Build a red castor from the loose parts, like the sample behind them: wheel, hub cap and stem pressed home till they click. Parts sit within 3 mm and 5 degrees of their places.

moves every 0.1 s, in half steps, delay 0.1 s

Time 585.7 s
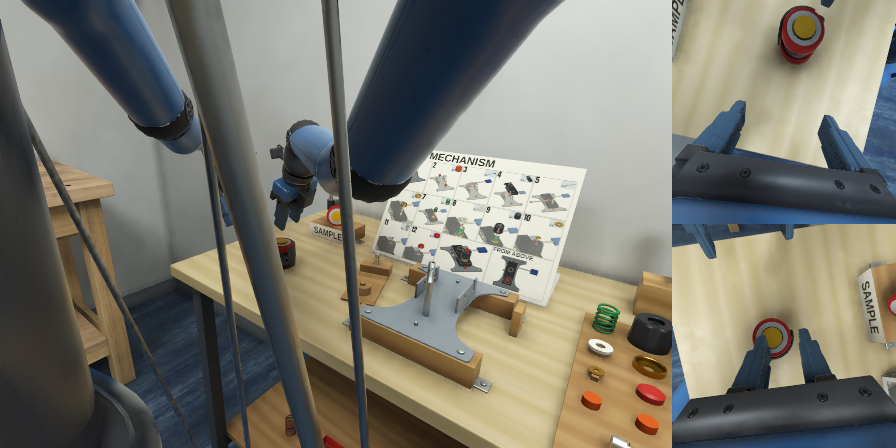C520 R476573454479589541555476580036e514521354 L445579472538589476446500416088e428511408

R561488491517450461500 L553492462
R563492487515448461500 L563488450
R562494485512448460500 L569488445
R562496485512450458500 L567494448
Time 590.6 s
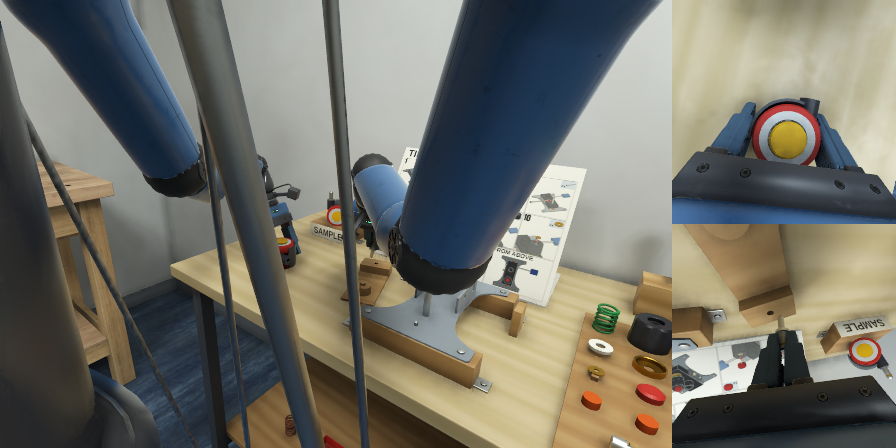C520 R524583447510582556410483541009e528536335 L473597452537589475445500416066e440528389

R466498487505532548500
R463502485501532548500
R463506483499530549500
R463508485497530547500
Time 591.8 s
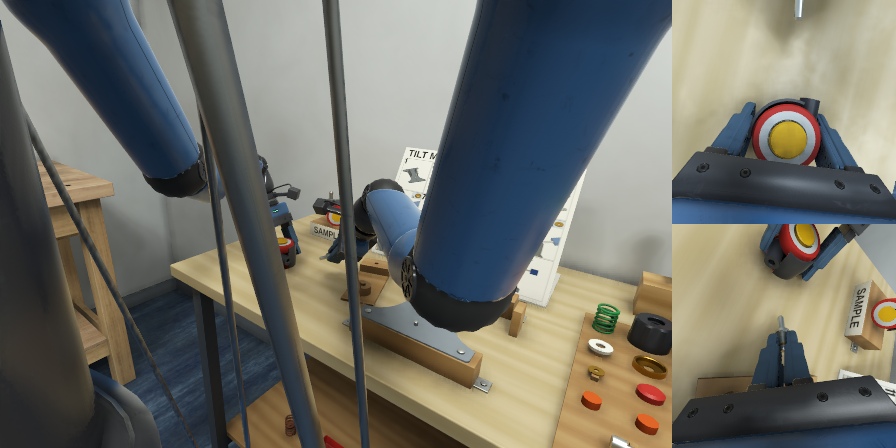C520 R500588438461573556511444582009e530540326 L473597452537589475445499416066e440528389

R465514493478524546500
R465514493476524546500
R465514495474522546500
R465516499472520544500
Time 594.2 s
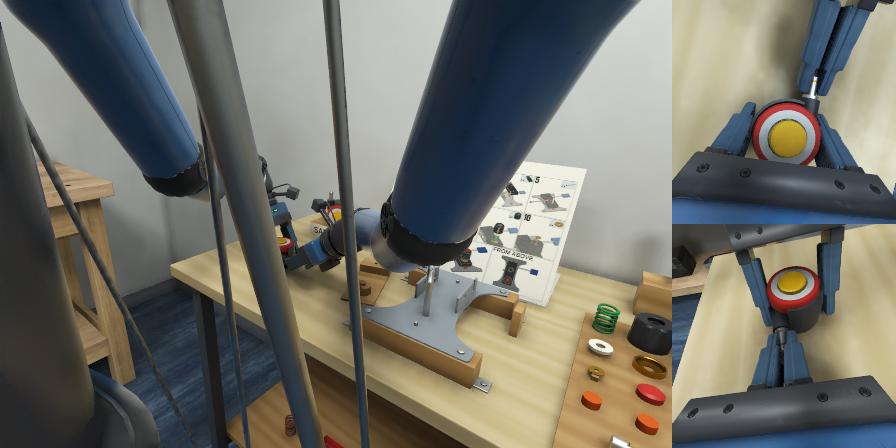C520 R476595443433558546557500582009e526531343 L471597453536590476445500416066e440528390

R474496518
R472496518 L512502488
hold
R478494515
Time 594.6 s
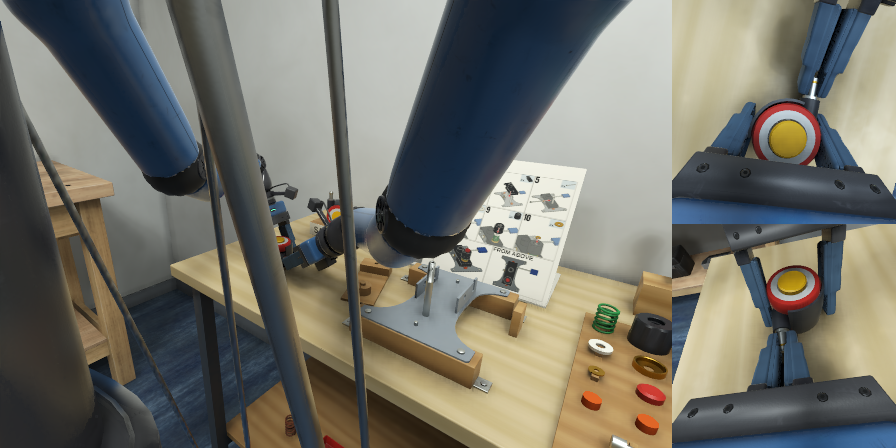C520 R474596444433558546557500582009e525530344 L470597455535591477445500416066e440528390

hold
hold
R487494508
R494494503
R500494500
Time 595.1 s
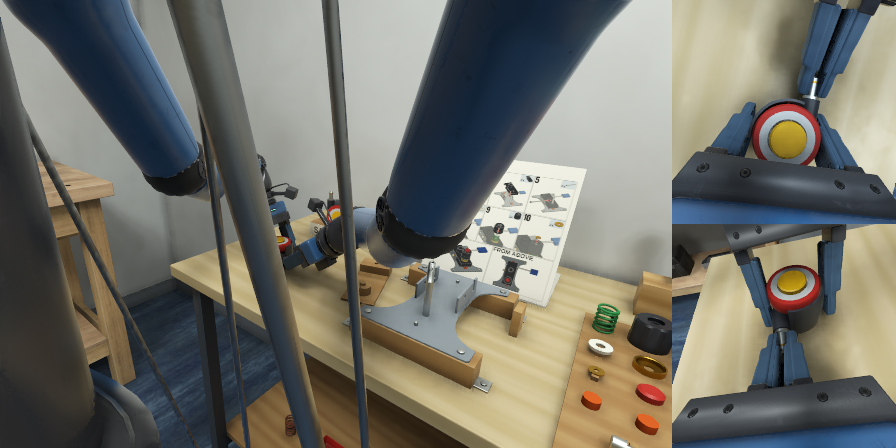C520 R475596444433559546557500582009e525530344 L471597454536591477445500416066e440528390

R504494497
R507496495
R511496492 L507502493497500496500
hold
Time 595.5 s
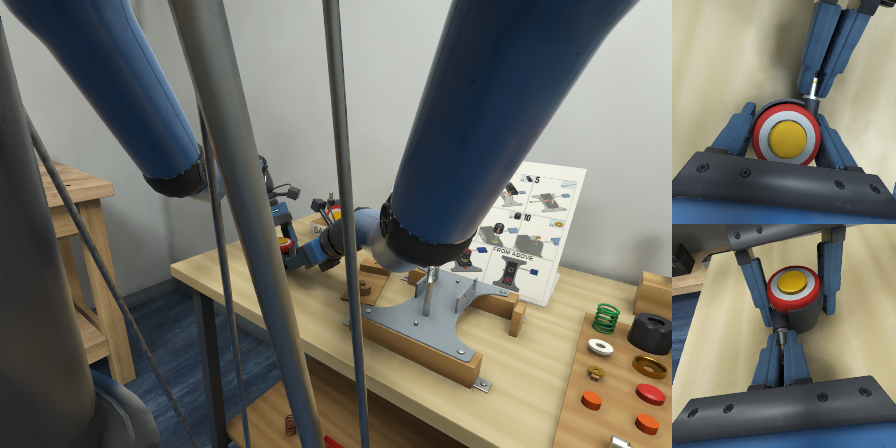C520 R477595442433558546557500582009e526532341 L473597452538589475446500416066e440528389

R504496497
hold
hold
R504498499500500500526 L498502500502500502524
hold
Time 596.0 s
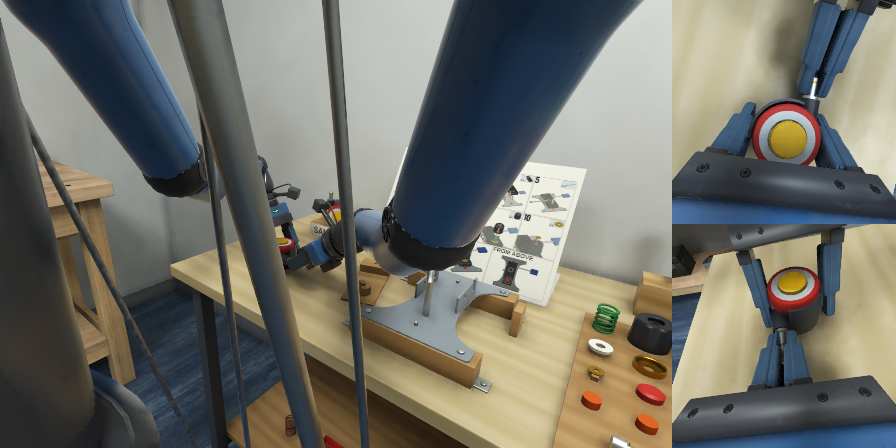C520 R477595442433558546557500582009e526532341 L473597452538589475446500416066e440528389

hold
hold
hold
R500500498
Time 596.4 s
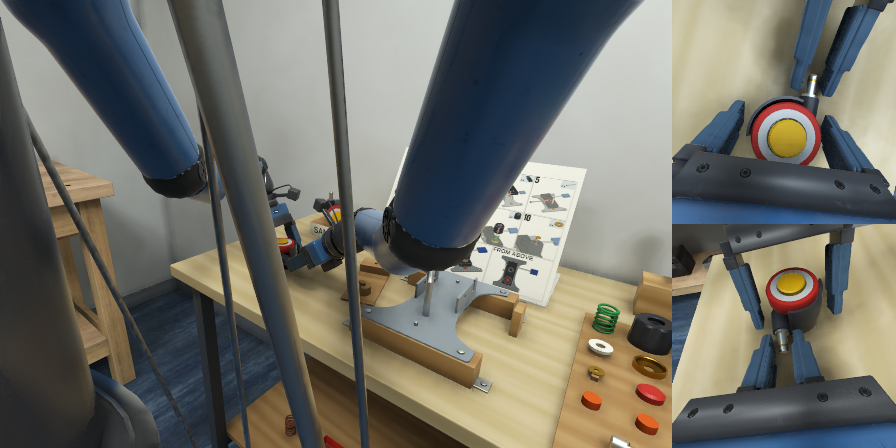C520 R478595442433558546557500582030e527532341 L473597452538589475446500416090e440528389

L500498500
hold
R509496493 L496486501
R524486482 L492466503
R535474477 L489450508
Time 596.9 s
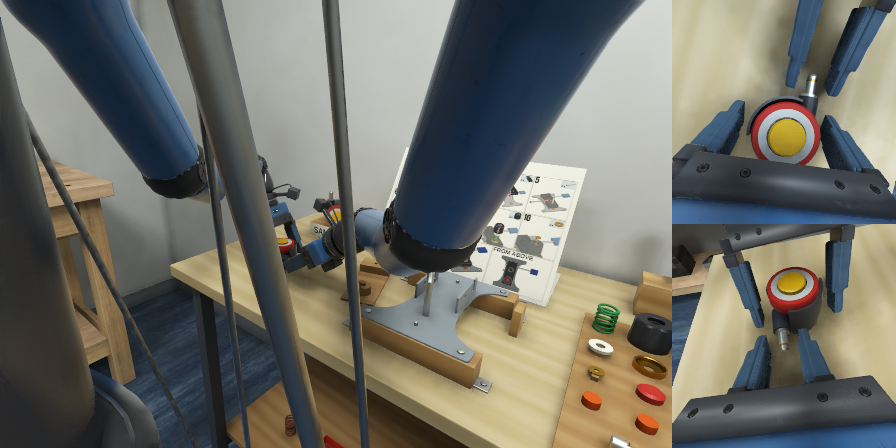C520 R478595442433558546557500582035e527533340 L472596452538589476446500416090e440529389

R537458476 L487442510
R533446479 L482436513
R528440482 L476434514
R522440485 L474438516
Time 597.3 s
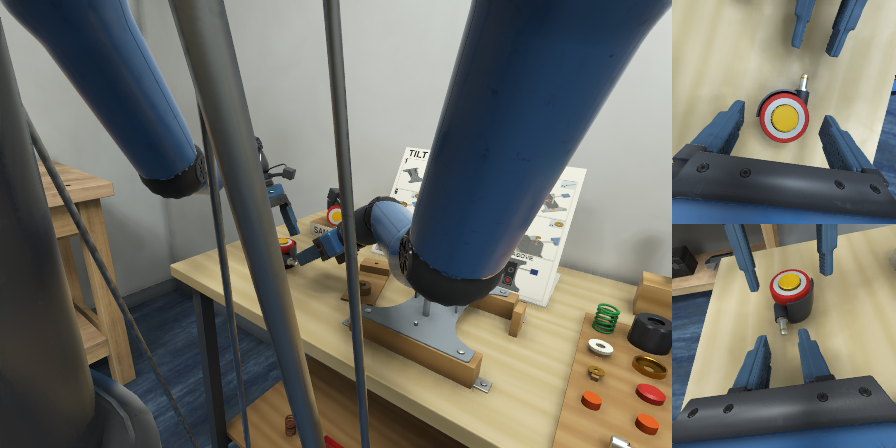C520 R487584436433558547557500582035e531538329 L469582455538590476446500416090e438528390

R519450489 L476448516
R511466494 L483464511
L492484503
hold
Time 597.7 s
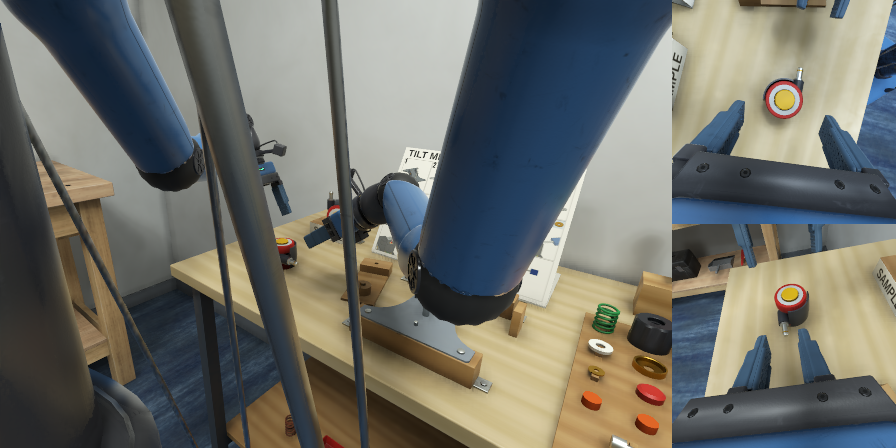C520 R490575434433558546557500582035e532539327 L464572458538589476446500416090e437526392

R500498500 L500500500
R500498500
hold
hold
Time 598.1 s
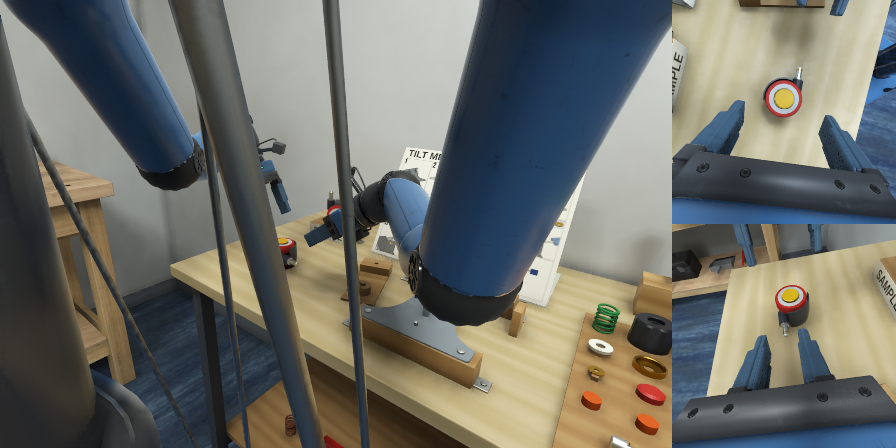C520 R490575434433558546557500582035e532539327 L464572458538589476446500416090e437526392

hold
hold
hold
hold
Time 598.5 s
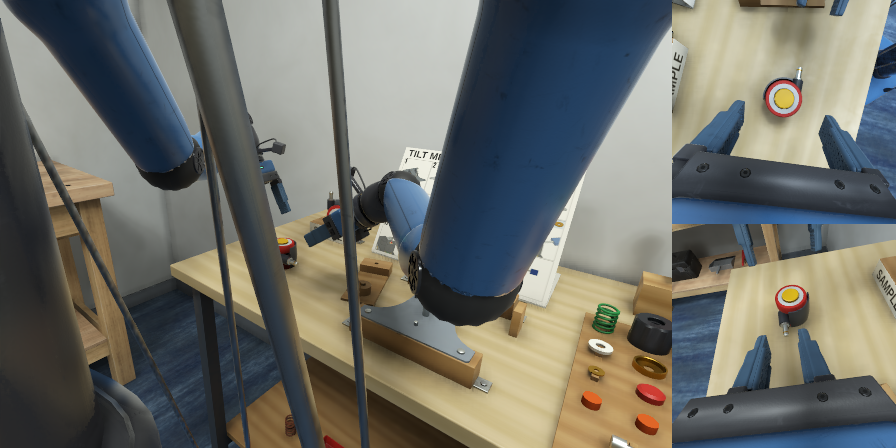C520 R490575434433558546557500582035e532539327 L464572458538589476446500416090e437526392

hold
hold
hold
hold
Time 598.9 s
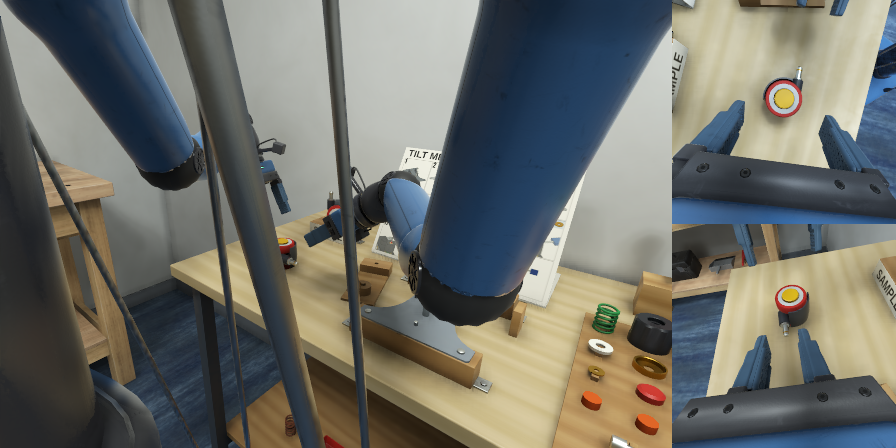C520 R490575434433558546557500582035e532539327 L464572458538589476446500416090e437526392

done
